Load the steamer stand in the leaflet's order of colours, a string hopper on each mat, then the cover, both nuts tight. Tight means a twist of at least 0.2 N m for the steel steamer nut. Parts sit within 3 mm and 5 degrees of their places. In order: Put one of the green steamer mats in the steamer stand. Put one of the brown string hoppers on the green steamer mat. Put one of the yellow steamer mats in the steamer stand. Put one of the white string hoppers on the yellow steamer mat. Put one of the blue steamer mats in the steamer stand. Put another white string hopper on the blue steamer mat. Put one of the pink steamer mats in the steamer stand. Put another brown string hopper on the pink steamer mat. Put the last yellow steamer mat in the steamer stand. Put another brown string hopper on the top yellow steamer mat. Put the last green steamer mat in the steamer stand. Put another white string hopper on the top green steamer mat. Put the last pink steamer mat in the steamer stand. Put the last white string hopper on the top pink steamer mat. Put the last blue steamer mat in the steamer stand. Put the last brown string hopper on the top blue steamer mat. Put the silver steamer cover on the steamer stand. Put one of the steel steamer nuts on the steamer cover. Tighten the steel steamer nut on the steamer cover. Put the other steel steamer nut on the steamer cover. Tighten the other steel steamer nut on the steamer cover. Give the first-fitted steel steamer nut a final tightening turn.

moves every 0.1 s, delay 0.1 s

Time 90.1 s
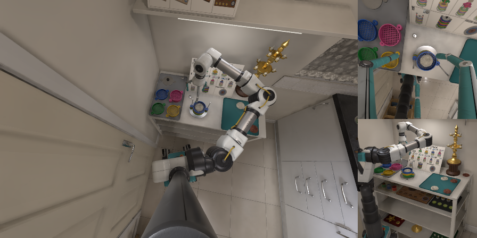C571 R526697368500600500589500454120t500434700i557533700m443533699e604638324

R451517530501475500500e457503528
R452527530501475500500e457508526
R452536530501476500500
R455545528501477500500
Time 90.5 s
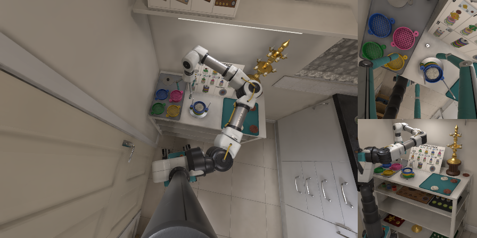C571 R511703378500600499598499481120t500434700i557533700m443533699e589638334

R458551525501479501500
R462554523501481501500
R466555521501483501500
R472551517502486500500
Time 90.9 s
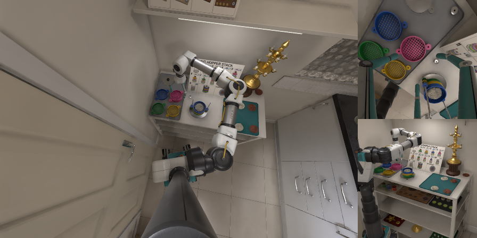C571 R498720387500600499600500505120t500434700i557533700m443533699e575645341

R479546512501489500500
R486538507501493500500
R492530503501496501500
R496519501
